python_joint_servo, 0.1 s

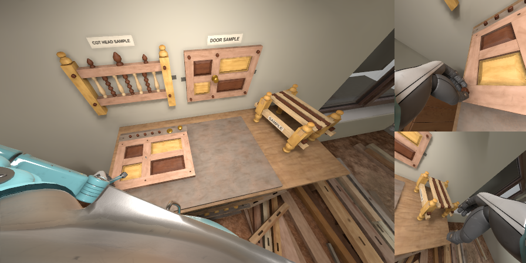R joints 120 87 -113 117 61 -56 45, 470 -426 417, 21 -2 -98, 97 -10 21, 58, tips 15 11 125, 21 84 126, 5 84 126. L joints 43 82 -118 123 2 -74 159, 154 474 69, 0 0 -100, -33 -94 0, 9, tips 15 -34 124, 24 -58 125, 7 -58 125. Torso joints 510. Base. Head 19 50. Camera 93 25 703, 61 21 -77, 33 -95 0
right.servo_j([2.093, 1.512, -1.971, 2.041, 1.073, -0.979, 0.787])
right.gripper.move(0.058)
right.move_thumb(0.015, 0.011, 0.125)
right.move_index(0.021, 0.084, 0.126)
right.move_middle(0.005, 0.084, 0.126)
left.servo_j([0.747, 1.435, -2.063, 2.143, 0.036, -1.294, 2.775])
left.gripper.move(0.009)
left.move_thumb(0.015, -0.034, 0.124)
left.move_index(0.024, -0.058, 0.125)
left.move_middle(0.007, -0.058, 0.125)
torso.move(0.510)
base.move(0.000, 0.000, 0.000)
head.move(0.333, 0.874)

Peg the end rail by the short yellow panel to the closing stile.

right.move_thumb(0.016, 0.011, 0.125)
left.servo_j([0.745, 1.430, -2.063, 2.138, 0.035, -1.293, 2.777])
left.gripper.move(0.000)
left.move_thumb(0.016, -0.036, 0.123)
left.move_index(0.024, -0.055, 0.124)
left.move_middle(0.007, -0.057, 0.124)
head.move(0.332, 0.874)
